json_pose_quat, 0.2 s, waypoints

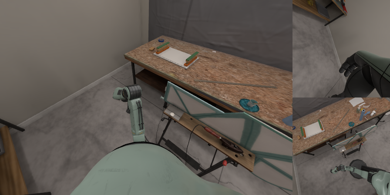R 584 82 1033, 43 -18 -89, 43 90 2, 67, tips 19 13 149, 27 99 150, 5 99 149, -17 100 146. Base. Head -8 50. Camera 105 -10 1604, 63 -9 -77, -14 -99 0
{"arm": {"position": [0.584, 0.082, 1.033], "rotation": [0.235, 0.216, 0.947, -0.044], "gripper": 0.067, "thumb": [0.019, 0.013, 0.149], "index": [0.027, 0.099, 0.150], "middle": [0.005, 0.099, 0.149], "ring": [-0.017, 0.100, 0.146]}, "base": [0.000, 0.000, 0.000], "head": [-0.144, 0.875]}

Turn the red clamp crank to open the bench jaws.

{"arm": {"position": [0.584, 0.081, 1.032], "rotation": [0.234, 0.216, 0.947, -0.043], "ring": [-0.017, 0.100, 0.145]}, "base": [0.045, -0.002, -0.088], "head": [-0.146, 0.873]}
